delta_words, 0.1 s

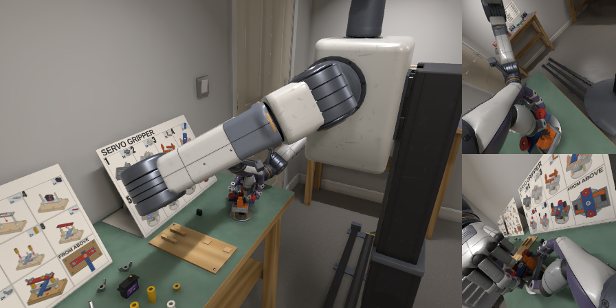R 37 544 906, -15 26 -95, -99 1 16, 47, tips 15 15 125, 24 77 125, 6 77 125, -10 43 56, -22 42 51. L 63 519 854, 0 100 0, -66 0 -75, 19, tips 15 -30 125, 24 -62 126, 7 -65 126, -10 -40 66, -21 -39 59. Base. Camera 596, 0 39 92, 100 1 0

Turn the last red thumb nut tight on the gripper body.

R right 0 tipaway 0 close 15t500512499i499494500m500494498r500499500l500500500 L down 1 away 1 tipaway 0 close 17t500487496i499505498m499506497r500500499l500500499 B500500500
